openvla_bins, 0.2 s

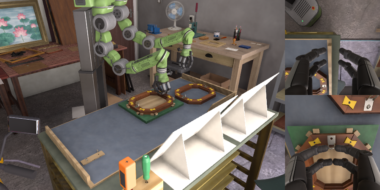R 121 -11 1505, 1 89 46, 65 34 -68, 14, tips 19 -17 131, 18 13 131, -18 8 128, -18 -8 128. L 336 -221 1814, 2 89 46, 78 -30 55, 32, tips 19 24 146, 18 -24 147, -18 -24 147, -18 24 147. Base. Camera 1633, -2 -89 -46

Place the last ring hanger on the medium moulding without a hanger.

128 131 128 128 129 128 0 128 128 128 128 128 128 128 128 128 128 128 128 128 128 128 128 128 128 65 128 128 128 128 128 128 128 128 128 128 128 128 128 128 128
